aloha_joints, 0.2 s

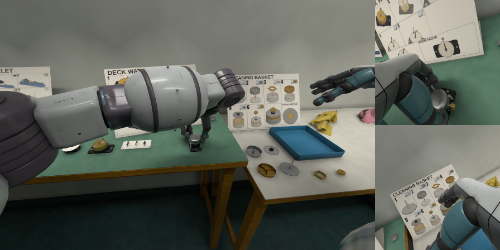R joints 7 46 90 133 70 -91 73, 381 -669 233, 74 28 -62, 37 -93 2, 119, tips 21 -14 152, 30 130 154, 6 130 155. L joints 130 -13 -90 87 59 -103 109, 633 -371 46, 0 -2 -100, -97 -23 0, 45, tips 20 -24 153, 30 -89 154, 5 -90 154. Torso joints 287. Camera 249 -53 399, 69 -50 -52, -59 -81 0
[2.271, -0.228, -1.563, 1.511, 1.037, -1.790, 1.911, 0.38, 0.020, -0.024, 0.153, 0.030, -0.089, 0.154, 0.005, -0.090, 0.154, 0.114, 0.805, 1.571, 2.313, 1.225, -1.586, 1.276, 1.00, 0.021, -0.014, 0.152, 0.030, 0.130, 0.154, 0.006, 0.130, 0.155, 0.287]

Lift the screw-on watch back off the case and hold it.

[2.279, -0.266, -1.575, 1.462, 1.064, -1.850, 1.987, 0.26, 0.022, -0.037, 0.151, 0.030, -0.080, 0.153, 0.006, -0.084, 0.153, 0.114, 0.802, 1.569, 2.315, 1.224, -1.584, 1.276, 1.00, 0.021, -0.014, 0.152, 0.030, 0.130, 0.154, 0.006, 0.130, 0.155, 0.289]
